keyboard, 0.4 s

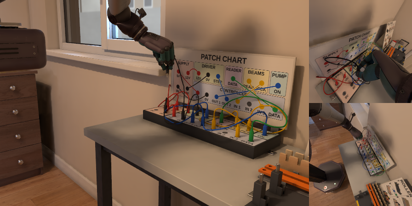R 46 127 1014, 26 91 32, 90 -10 -43, 1, tips 14 35 125, 16 58 126, 7 44 67, -10 42 59, -21 40 54. Base. Camera 332, 0 25 97, 100 -1 0

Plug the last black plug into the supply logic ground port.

> a26 f44 w27 i11 e10 l4 x1
